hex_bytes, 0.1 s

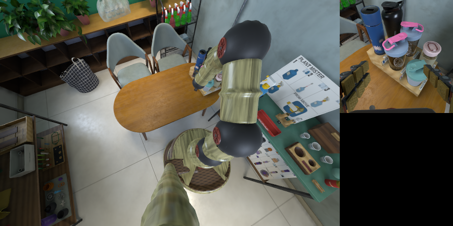R 272 757 625, 33 62 71, 91 0 -42, 109. Camera 1058, 0 93 36, 100 0 0

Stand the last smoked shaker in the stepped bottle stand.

done
